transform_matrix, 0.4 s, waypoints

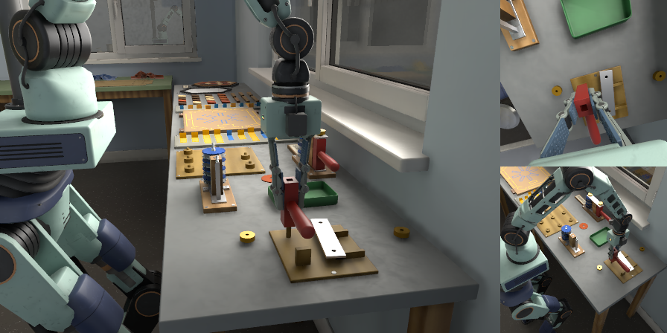R 450 -175 82, 1 0 -100, 100 0 1, 25. Base. Camera 268 -857 384, 15 93 -33, 99 -16 -1
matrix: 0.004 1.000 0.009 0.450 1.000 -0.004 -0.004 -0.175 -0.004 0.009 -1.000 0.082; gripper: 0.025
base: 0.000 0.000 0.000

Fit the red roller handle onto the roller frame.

matrix: 0.005 1.000 0.007 0.426 1.000 -0.005 -0.003 -0.139 -0.003 0.007 -1.000 0.160; gripper: 0.017
